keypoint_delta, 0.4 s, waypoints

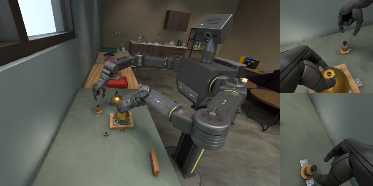R -202 410 666, 0 100 -1, -68 0 -74, 19, tips 12 18 104, 12 61 105, 5 36 63, -8 34 56, -18 33 50. L -55 420 584, -15 86 48, 95 -1 30, 9, tips 13 -24 104, 13 -54 106, 5 -37 53, -9 -36 47, -18 -35 43. Base. Camera 512, 5 46 88, 99 -11 0

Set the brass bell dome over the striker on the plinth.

R500500500t500500500i500500500m500500500r500500500l500500500 L500512500490500497508500503t501490497i501511497m500500500r500500500l500500500 B500500500
